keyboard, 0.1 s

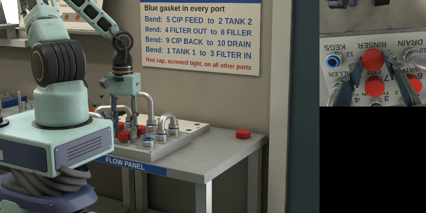R -120 462 1590, -1 100 -1, -93 0 38, 46. Base. Camera 527, -1 24 97, 100 2 0

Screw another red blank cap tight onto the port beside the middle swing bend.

> w1 e2 x7
